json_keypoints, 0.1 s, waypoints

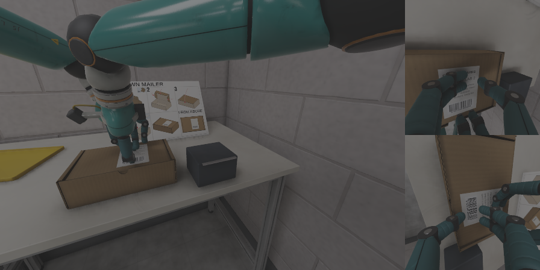R 541 169 106, 40 13 -91, 85 30 42, 24, tips 0 -22 145, 12 20 147, -12 20 147. L 623 184 97, 14 -37 -92, 31 -86 40, 18, tips 0 18 145, 12 -17 146, -12 -17 146. Base. Camera 200 -2 274, 94 -2 -35, -2 -100 0
{"right": {"points": [492.5, 152.5, 214.4, 521.8, 161.9, 96.3, 559.5, 175.3, 115.0], "thumb": [0.0, -21.5, 145.4], "index": [11.5, 19.6, 146.6], "middle": [-11.5, 19.9, 146.8]}, "left": {"points": [605.6, 228.9, 206.5, 628.6, 167.7, 104.1, 617.0, 200.3, 89.0], "thumb": [0.0, 17.7, 145.3], "index": [11.5, -16.9, 146.3], "middle": [-11.5, -17.5, 146.4]}, "base": [0.0, 0.0, 0.000]}

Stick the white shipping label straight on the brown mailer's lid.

{"right": {"points": [489.5, 151.5, 232.2, 508.9, 157.4, 108.9, 568.1, 178.5, 138.8], "thumb": [0.0, -37.5, 145.4], "index": [11.5, 36.6, 146.6], "middle": [-11.5, 36.9, 146.8]}, "left": {"points": [608.9, 220.9, 201.7, 632.5, 156.4, 100.7, 618.8, 195.4, 82.7], "thumb": [0.0, 17.3, 145.2], "index": [11.5, -24.7, 149.2], "middle": [-11.5, -22.5, 149.5]}, "base": [0.1, 0.0, 0.000]}
